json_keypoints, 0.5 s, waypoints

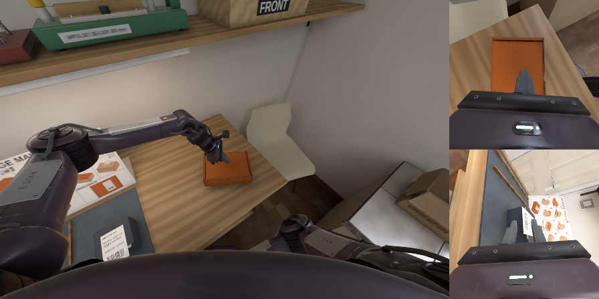R 130 313 99, 18 95 -24, 29 18 94, 30. L 520 -12 130, 0 -55 -84, -100 0 0, 0. Base. Head 0 52. Camera 131 1 705, 62 0 -79, 0 -100 0
{"right": {"points": [108.5, 198.4, 127.9, 123.3, 308.2, 75.3, 137.6, 317.4, 122.3]}, "left": {"points": [519.4, 53.8, 230.4, 509.8, -11.7, 129.8, 529.8, -11.7, 129.9]}, "base": [0.0, 0.0, 0.000], "head": [-0.001, 0.900]}

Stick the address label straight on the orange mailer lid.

{"right": {"points": [123.4, 236.7, 121.5, 137.8, 346.3, 68.6, 152.5, 355.6, 115.5]}, "left": {"points": [519.0, 54.3, 230.8, 509.3, -11.1, 130.2, 529.5, -11.1, 130.2]}, "base": [0.1, 0.2, 0.000]}
